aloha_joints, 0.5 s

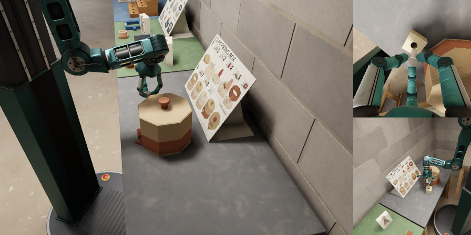R joints -35 -2 101 44 -109 90, 241 208 128, -10 -2 -99, 74 -66 -6, 21, tips 0 -18 152, 17 10 152, -16 9 152. Torso joints 835. Base. Camera 668 -616 725, -27 74 -62, 94 34 -1
[-0.610, -0.029, 1.759, 0.769, -1.909, 1.566, 0.14, 0.000, -0.018, 0.152, 0.017, 0.010, 0.152, -0.016, 0.009, 0.152, 0.835, 0.000, 0.000, 0.000]

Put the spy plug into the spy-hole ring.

[-0.258, -0.215, 2.200, 0.911, -1.910, 1.166, 0.04, 0.000, -0.005, 0.147, 0.001, 0.001, 0.143, 0.000, 0.000, 0.143, 0.835, 0.000, 0.000, 0.000]
